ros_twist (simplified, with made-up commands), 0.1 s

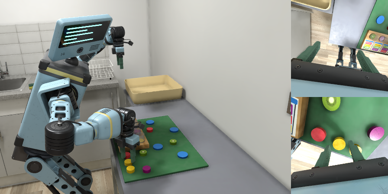R 314 -414 46, 0 0 -100, 61 -79 0, 48. L 397 216 327, 0 0 -100, 0 -100 0, 100. Base. Camera 170 -1415 717, 22 91 -35, 97 -25 -4

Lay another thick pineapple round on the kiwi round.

right_twist: {linear: {x: -0.001, y: 0.001, z: -0.050}, angular: {x: 0.00, y: 0.00, z: 0.00}}
right_gripper: {position: 0.048}
left_twist: {linear: {x: 0.000, y: 0.000, z: 0.000}, angular: {x: 0.00, y: 0.00, z: 0.00}}
left_gripper: {position: 0.100}
cmd_vel: {linear: {x: 0.000, y: 0.000}, angular: {z: 0.00}}
